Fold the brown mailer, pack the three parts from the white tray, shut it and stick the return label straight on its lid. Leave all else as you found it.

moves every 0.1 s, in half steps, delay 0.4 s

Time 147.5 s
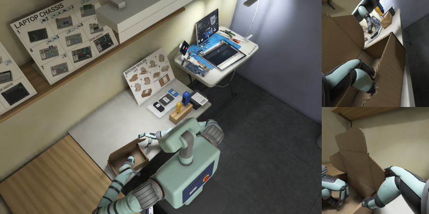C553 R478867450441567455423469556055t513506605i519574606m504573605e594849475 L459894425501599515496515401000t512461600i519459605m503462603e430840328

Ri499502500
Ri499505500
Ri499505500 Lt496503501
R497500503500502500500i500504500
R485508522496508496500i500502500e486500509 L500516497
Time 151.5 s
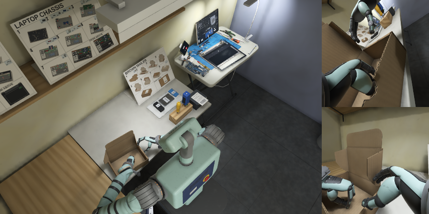C553 R477869444440567457428477565053t513506605i519571605m504573605e591857467 L459894425501599515496515401000t512462599i520459604m503463603e430840328

R527494524
hold
hold
hold
R533502514e534474507 L500502497
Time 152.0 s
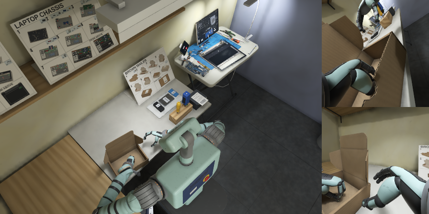C553 R487867453440567457428477565054t513506605i518573605m504573605e602849472 L459894425501599515496515401000t512462599i520459604m503463603e430840328

R566506528 L500486497
R578506530 L503458497
R579504529 L505432494t496502501i499499501
R581504528 L507416495499500501500i498502500
R579506529 L508406497496498502500t496512502i498504499m500497501
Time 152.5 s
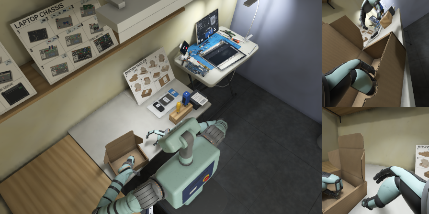C553 R494868456440567457428477565054t513506605i518573605m504573605e610843473 L458893425501599514496514401000t512462599i522453606m503462604e430839328

R576508529 L513398504492496500500i498504499
R575508531 L519394509487496499500t496511502i499503499e463442561
R578508530 L520390513484494499500t499506502
R572506528 L520388513484494499500t501502502i499502500
R543502515 L522388512484494499500t502505501
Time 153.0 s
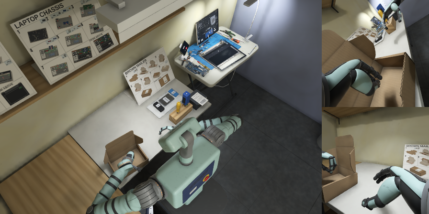C553 R516870465440567457428477565054t513506605i518573605m504573605e629826470 L461870425500599511498511401000t509470600i520455606m503459605e423829332

R514500502 L522388512483494501500t503488496i498510495m501506497
L520386513483494501500t505472488i497520489m501511494
L519394512484494499500t507464481i497524485m501513492
L513434506490496499500t505475486i498516489m500509494
L506476500t504483491i500510494m499507495
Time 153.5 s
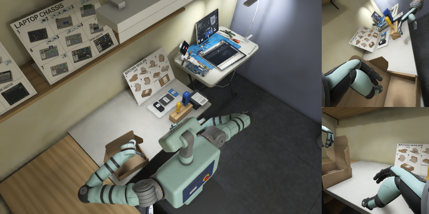C553 R530872471440567457428477565054t513506605i518573605m504573605e638816466 L466840428500600498504498400002t510474602i519460605m503459605e415807353

L500494497t501509504i502489505m498497501
Lt501506504m498497502
Li503491504
hold
Lt501500501 B501498499
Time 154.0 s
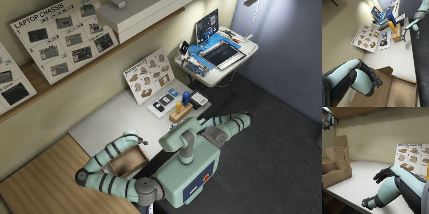C553 R530872471440567457428477565054t513506605i518573605m504573605e638816466 L469825430500600490507490401000t509465600i517466602m504459605e415792362

Li499501500 B503492494
Lt501499501 B507483487
Lt501498500m501501499 B511473480
Lt501497500 B514465474
Lt501497500 B516457469
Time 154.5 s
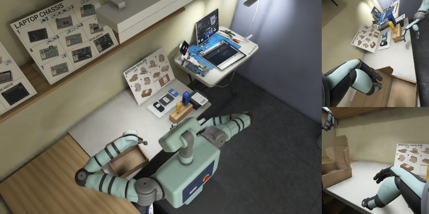C553 R531872472440567457428477566054t513506605i518573605m504573605e639816467 L469825431500600491506491401000t510470603i519457606m503457606e415792364

B518451465
Lt501497501i499501500 B520446460
Lt501497501 B522442457
R503498499 Lt501499500m500501500 B523439455
Lt502495498i500504499m500502499 B523437454
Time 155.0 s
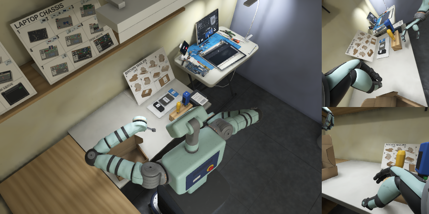C553 R552872493435567464435477573054t513506605i518573605m504573605e658816476 L486825459499600490495490401000t511467604i518458606m503458605e425792398

Lt501497498i500502499m500501499 B523437454
Lt501496499i500503499m500501499 B522438455
Lt501496499m500501499 B521441458
B520446461
Lt501496499 B518452464
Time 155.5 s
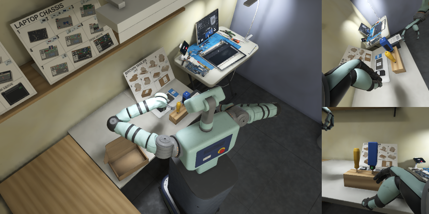C553 R590872522430567475449477583054t513506605i518573605m504573605e692816486 L519825499498600490478490403000t512466604i518458605m503458605e448792449

B516459469
B513466475
B510474481
B507483488
B503493495
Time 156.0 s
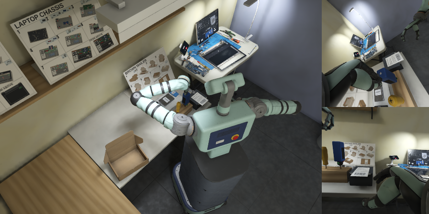C553 R626872540427567486462477589054t513506605i518573605m504573605e721816490 L553825528496599491464490407000t512465604i518458605m503458605e475792488

hold
hold
hold
hold
hold
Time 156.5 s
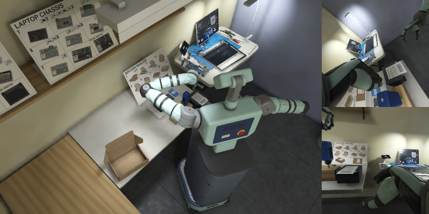C553 R636872544427567489465477591054t513506605i518573605m504573605e729816490 L562825535496600491461490409000t512465604i518458605m503458605e483792498

hold
hold
hold
E505500
E525500
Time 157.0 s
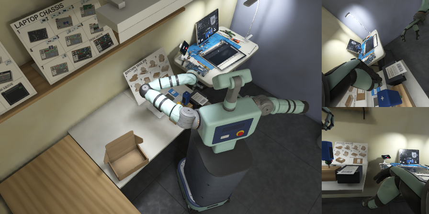C553 R636872544427567489465477591054t513506605i518573605m504573605e729816490 L562825535496599491461490409000t512465604i518458605m503458605e483792499

E556500
E589500
E614500
E625500
E620500
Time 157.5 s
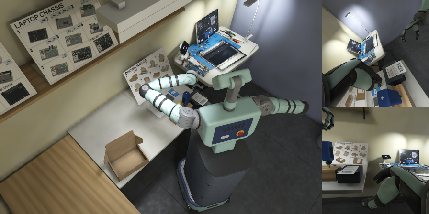C553 R636872544427567489465477591054t513506605i518573605m504573605e729816490 L562825535496600491461490409000t512465604i518458605m503458605e483792499

E599500
E565500
hold
hold
hold
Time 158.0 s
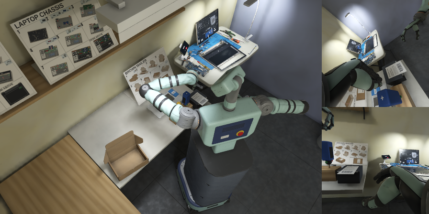C553 R635872544427567489465477591054t513506605i518573605m504573605e729816490 L562825535496600491461490409000t512465604i518458605m503458605e483792499

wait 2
Li500502499
hold
Lt501500500i500496501m500500501
Lt498518503i502476504m500488503
Lt499540499i502453497m499460501
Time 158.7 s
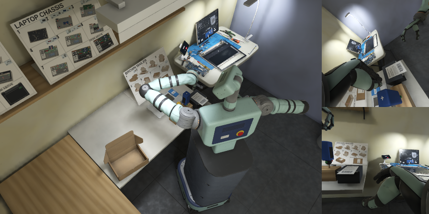C553 R636872544427567489465477591054t513506605i518573605m504573605e729816490 L562825535496600491461490409000t512465604i518458605m503458605e483792499

Lt501557488i500444486m500444492
Lt500544486i498459484m501448484
Lt501529485i497479488m501470486
Lt501513490i499490492
Lm500494496
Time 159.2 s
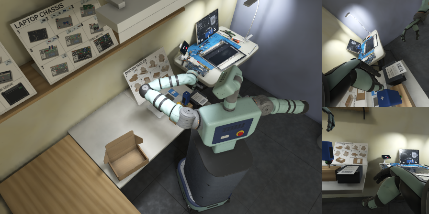C553 R636872544427567489465477591054t513506605i518573605m504573605e729816490 L562825535496600491461490409050t511491607i520424607m503433608e483792499

L497498499t501502499i500500501m500501501
L468506516502506499500t500496504i500503503m500504503
L427520537504512498500i500504504m500505504
L402528550504516496500i500504503
L395530553506516495500t500499501i500502501m500501500
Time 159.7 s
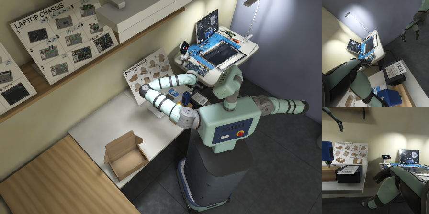C553 R636872544427567489465477591054t513506605i518573605m504573605e729816490 L562825535496600491461490409081t513530590i518391590m503391592e483792499

L398534551507516496500t500493504i500507503m500504501
L405542550508518498500t500499500i500501500m500500501
L416558547506518499500t500497502i500503502m500501501e498556470
L430578542506518499500t500504498i500497499m500498500e507566479
L447596533507516496500t500499500i500499500m500501500
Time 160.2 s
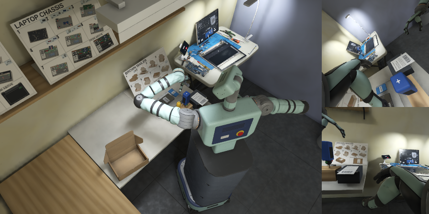C553 R635872544427567489465477591054t513506605i518573605m504573605e729816490 L540832547499600495449495414081t513526594i518397595m503396596e473804481

L464606523505514497500t500502499i500498499m500499499
L477612516506514499500
L485614514506514499500
L492616511504510500500
L496614506503506501500
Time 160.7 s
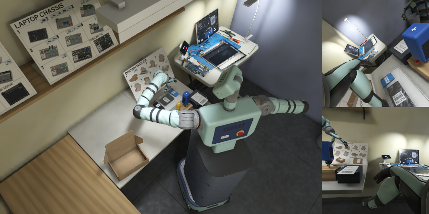C553 R635872544427567489465477591054t513506605i518573605m504573605e729816490 L520854558502600500436501423081t513524595i518398596m503397597e475820475

L501578502503504501500
L504530498
hold
hold
hold
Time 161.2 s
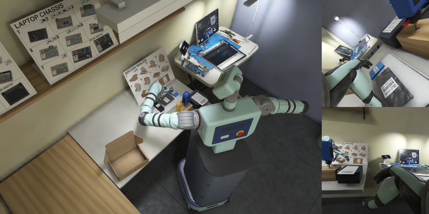C553 R635872544427567489465477591054t513506605i518573605m504573605e729816490 L516885561504600502429504430081t513525595i518397595m503396596e483836475

hold
hold
L502496499
hold
hold
L501508502498500501500
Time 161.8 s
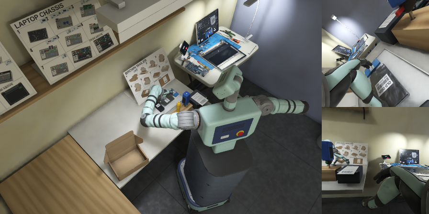C553 R635872544427567489465477591054t513506605i518573605m504573605e729816490 L516887561503600503429504430081t513525595i518397595m503396596e484836474

L502518504497500504500
L501522502497502504500
L500522500
L500522500
L499520498
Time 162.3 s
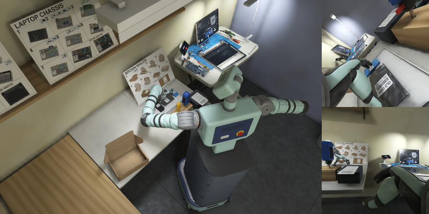C553 R635872544427567489465477591054t513506605i518573605m504573605e729816490 L517889562502600502429503430081t513525595i518397595m503396596e485837476

L501512497
hold
hold
Lt500499500
hold
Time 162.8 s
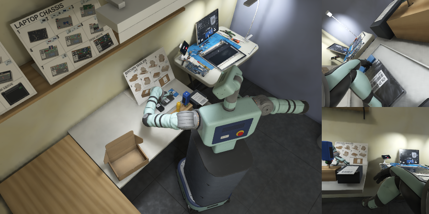C553 R635872544427567489465477591054t513506605i518573605m504573605e729816490 L517895562501600501428502431081t513525595i518397595m503396596e487839477

hold
hold
L499498498
hold
L499498498
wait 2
Lt500502499i500505503m500505503
hold
Li500500501m500504503
Li500498499m500505504
L498498496498500501500
Li500499499m500506504
Lm500508504
L499502498m500509504
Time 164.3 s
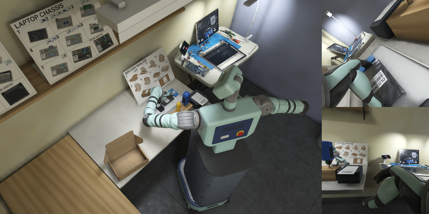C553 R636872544427567489465477591054t513506605i518573605m504573605e729816490 L517895562501600501428502431081t513527593i518399597m503398598e487839477

Lm500510504
hold
Lm500510504
hold
Lm500510504
Lm500511503
hold
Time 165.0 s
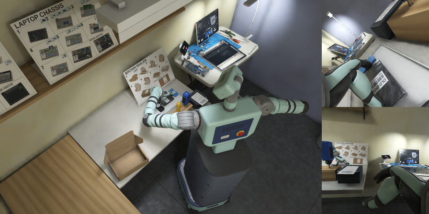C553 R636872544427567489465477591054t513506605i518573605m504573605e729816490 L517894563502600502428503431081t513527593i518397596m503400602e487839477

hold
hold
Lm500510503
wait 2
Lt500499500i500501501m500505501
Lt500494503i500505502m500508501
Lt500489506i499509504m500511502
Lt500488507i499509504
Lt500495503i500503501m500509502
Lm500509503
L498502496i500503501
L498498496t499494502i500506503m500512504
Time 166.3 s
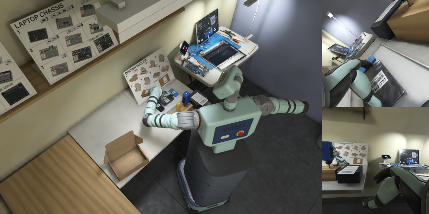C553 R636872544427567489465477591054t513506605i518573605m504573605e729816490 L517894562502600502428502431081t513523596i518402598m503402601e487839477

L498476496t499495502i500508504m500513504
L498442496
L493418486t498493503i500509504m500513503
L482408460
L464424429500502500500t498491504i500510504m501514503
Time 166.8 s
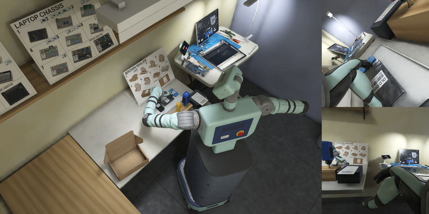C553 R635872544427567489465477591054t513506605i518573605m504573605e729816490 L516893562501600501428502431081t514520597i518401598m503402602e486838476

L449458403
L441482388500502500500t498490504i500511504
L441488387500502500500
L444490385500504500500
L449490382e488444387
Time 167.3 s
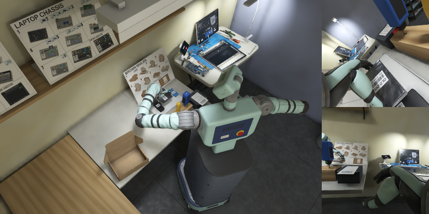C553 R635872544427567489465477591054t513506605i518573605m504573605e729816490 L509874548500600502428501431081t513521598i518402599m504403603e474826462

L463490378500504500500
L482492372
L502492371498504501500
L516494373500506500500e532452394
Re500500500 L524496374500506500500e551482384
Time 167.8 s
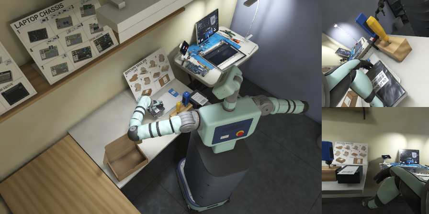C553 R635872544427567489465477591054t513506605i518573605m504573605e729816490 L495872516499600503426502433081t513521598i518402599m504403603e469811431

L525494373501504502500t498491504m500514503
L525492373501504502500e590504376
L521494373499506503500e617530376
L510496378e634544392
L492496387498504501500e628538420
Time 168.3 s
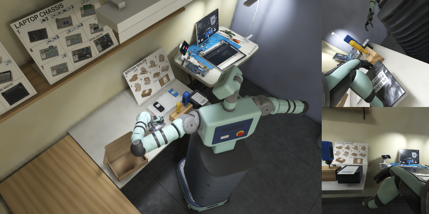C553 R635872544427567489465477591054t513506605i518573605m504573605e729816491 L500871481499600505423502436081t513521598i518402599m504403603e481800399

L468500402498504501500e601532451
L449502421e562534480
L434504437498502501500e534538496
L426504446e513544509
L426506450e490522512
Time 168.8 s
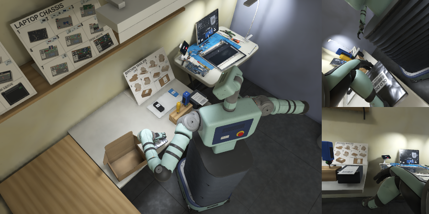C553 R636872543427567489465477591054t513506605i518573605m504573605e729816491 L500870450497600506421502439081t512522598i518403599m504404603e514809374

L426504452e476500510
L424502451t499490503
L424502451498502501500
L426504450
L426504450499500503500
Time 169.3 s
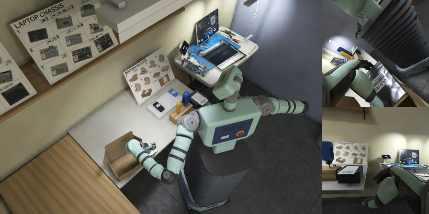C553 R635872544427567489465477591054t513506605i518573605m504573605e729816491 L481871434497600506420502440081t512522598i518403599m504404603e516816375

L442500464t497493502i500512504m500515502
L473498482
hold
L500496500
hold
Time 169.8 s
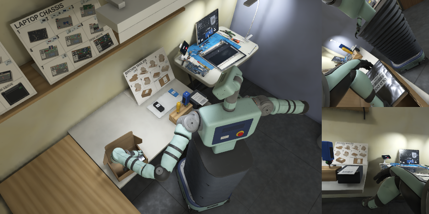C553 R635872544427567489465477591054t513506605i518573605m504573605e729816491 L462873422498600507419502441081t514520598i518402599m504403603e506814379

L496506504t496494502
L484526513499498498500
L482542513497498499500
L491548509
L497546504
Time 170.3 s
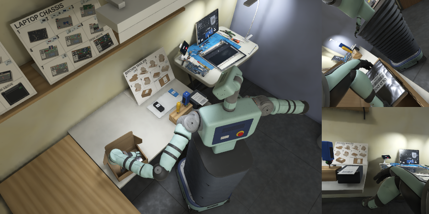C553 R635872544427567489465477591054t513506605i518573605m504573605e729816491 L461874421497600506419501441081t514520598i518402599m504403603e506815380

L501540502500500500500
L503534501
L502528499
L500522500
L501520502
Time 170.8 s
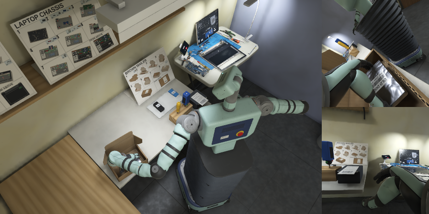C553 R635872544427567489465477591054t513506605i518573605m504573605e729816491 L458887423498600505420502440081t513520598i518402599m504403603e503823385

L500514500
L500504500
Li500514505m501516503
hold
hold
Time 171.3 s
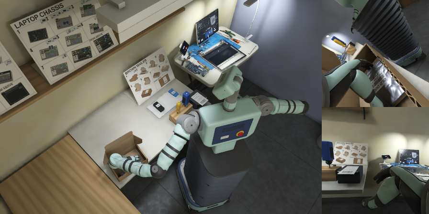C553 R635872544427567489465477591054t513506605i518573605m504573605e729816491 L458894423498600505420502440081t513520598i518402599m504403603e503828388

Lt497497502i500507503m500508502
L502500499t501500500i499500500m499500500
Lt500500499i500499499m500499499
Lt501501499i500498499m500498499
Lt500502498i501499499m500499499
Lt499503498i500498498m500498498
Lt498505496i500495496m500493494
Lt499503498m500495494
Lt500500499i500498499m500497496
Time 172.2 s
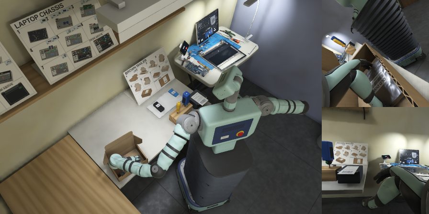C553 R635872544427567489465477591054t513506605i518573605m504573605e729816491 L458894423498600505420501440081t514523596i518399597m504400602e503828388

Lt500498501i500501501m500500499
hold
Lt500499501
L500484500m500501500
L500464500
L500446500e501472484
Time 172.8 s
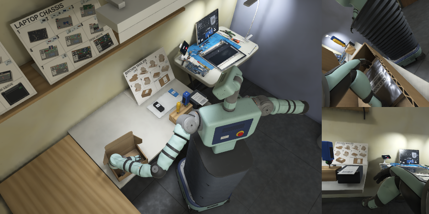C553 R635872544427567489465477591054t513506605i518573605m504573605e729816491 L458894423498600505420501440081t513525594i518396595m504395596e503828388

L500432500
L521424503
L556416510
L560432512
L534466505
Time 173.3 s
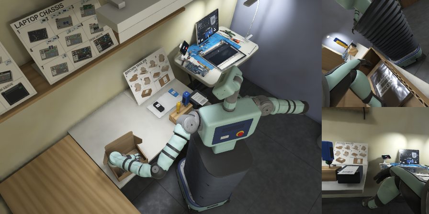C553 R635872544427567489465477591054t513506605i518573605m504573605e729816491 L458884423497600505420501440081t513525595i518396595m504396596e503822384

hold
hold
hold
hold
hold
